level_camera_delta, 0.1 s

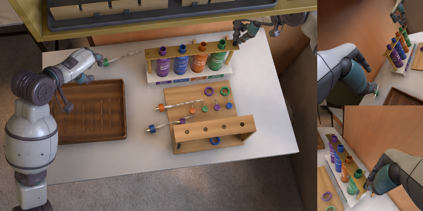R 285 963 606, -15 98 -14, -66 0 75, 0, tips 21 47 154, 25 63 154, 9 54 90. L -215 925 455, 18 95 26, -54 32 -78, 20, tips 22 -30 153, 22 -86 154, 9 -54 93. Base. Camera 1195, 0 94 34, 100 0 0

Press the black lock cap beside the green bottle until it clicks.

R500508500500500500501t500503499i500502500m500500502 L500500500500500500501t500500501i500500500m500500500 B500500500
